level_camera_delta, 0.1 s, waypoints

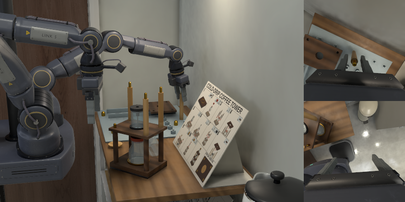R -178 418 1286, 0 100 0, -1 0 -100, 110. L 138 593 2056, 17 98 11, 52 0 -85, 39. Base. Camera 712, 0 28 96, 100 1 0

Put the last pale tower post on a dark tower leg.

R500500499 L501506500501500500500 B500499500
